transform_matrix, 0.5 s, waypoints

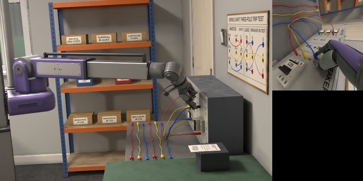R 738 -476 995, 57 -29 -77, 26 95 -17, 0, tips 17 40 121, 26 60 122, 7 33 70, -8 29 64, -17 31 57. Base. Camera -71 -1974 1391, 32 93 -18, 94 -34 -5
matrix: -0.780 0.263 0.568 0.738 0.106 0.950 -0.294 -0.476 -0.617 -0.169 -0.768 0.995; gripper: 0.000; thumb: 0.017 0.040 0.121; index: 0.026 0.060 0.122; middle: 0.007 0.033 0.070; ring: -0.008 0.029 0.064; little: -0.017 0.031 0.057
base: 0.000 0.000 0.000

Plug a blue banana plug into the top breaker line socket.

matrix: -0.776 0.249 0.580 0.738 0.092 0.954 -0.287 -0.476 -0.624 -0.169 -0.763 0.995; thumb: 0.022 0.068 0.105; index: 0.022 0.032 0.110; middle: 0.007 0.033 0.069; ring: -0.008 0.029 0.063; little: -0.016 0.031 0.058
